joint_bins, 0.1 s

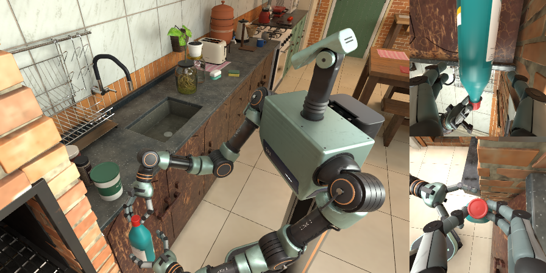R joints 31 -5 86 25 -93 45, 640 -85 206, 34 51 -79, 81 -59 -3, 27, tips 0 -23 145, 12 22 147, -12 20 146. L joints 21 -8 52 -95 54 -17, 624 -32 98, 50 -85 -13, 86 50 3, 111, tips 0 65 146, 12 -64 147, -12 -63 147. Torso joints 736. Camera 564 518 1025, -24 -76 -61, -96 29 1

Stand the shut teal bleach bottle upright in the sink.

125 139 142 140 119 134 25 128 128 128 128 128 128 128 128 128 120 134 142 129 132 135 225 128 128 128 128 128 128 128 128 128 128
